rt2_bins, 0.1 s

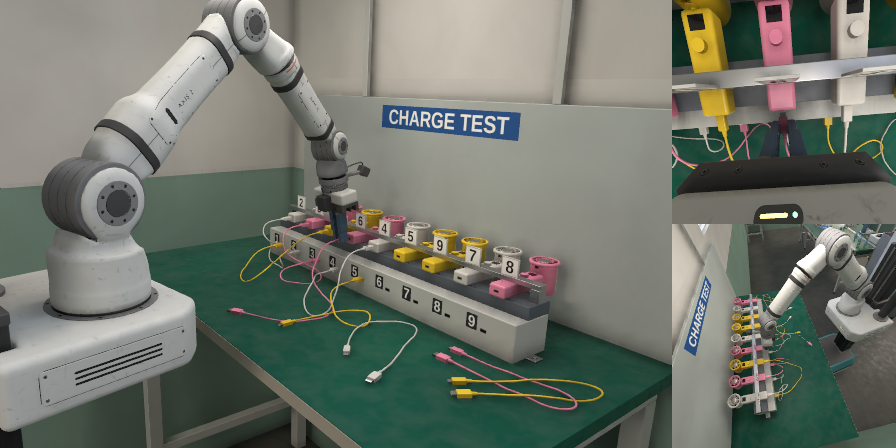R 680 64 122, 17 -3 -98, -18 -98 0, 11. Base. Camera -308 -822 472, 72 66 -23, 68 -73 2

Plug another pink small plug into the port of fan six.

0 130 127 128 128 128 128 255 128 128 128
